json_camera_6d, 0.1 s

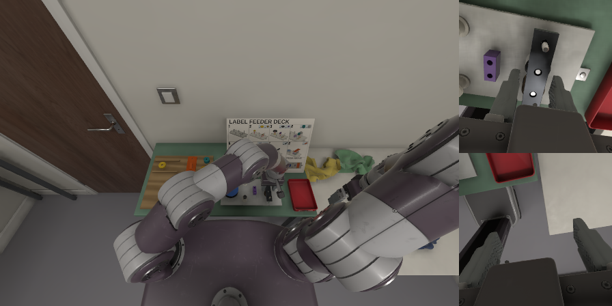R 405 168 593, 1 57 82, 100 0 0, 94. L 188 168 837, 1 57 82, 100 0 -1, 40. Base. Head 0 55. Camera 1694, 0 -57 -82
{"right": {"position": [0.405, 0.168, 0.593], "rotation": [-0.001, -0.821, 0.571, 1.000, -0.004, -0.004], "gripper": 0.094}, "left": {"position": [0.188, 0.168, 0.837], "rotation": [0.004, -0.824, 0.566, 1.000, -0.001, -0.009], "gripper": 0.040}, "base": [0.000, 0.000, 0.000], "head": [0.000, 0.961]}

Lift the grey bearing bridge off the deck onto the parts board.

{"right": {"position": [0.405, 0.168, 0.593], "rotation": [-0.001, -0.821, 0.571, 1.000, -0.004, -0.005], "gripper": 0.094}, "left": {"position": [0.188, 0.168, 0.837], "rotation": [0.004, -0.824, 0.567, 1.000, -0.001, -0.008], "gripper": 0.000}, "base": [0.000, 0.000, 0.000], "head": [0.002, 0.960]}
